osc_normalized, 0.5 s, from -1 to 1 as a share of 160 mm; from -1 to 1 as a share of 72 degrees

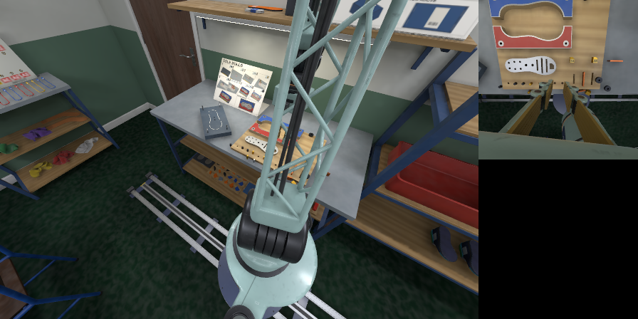R 174 -430 188, 0 0 -100, -99 14 0, 30. Base. Camera 23 147 706, 36 -52 -77, -83 -56 0

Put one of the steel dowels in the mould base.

[0.000, 0.001, -0.269, 0.000, 0.000, 0.000, 0.66, 0.000, 0.000, 0.000]
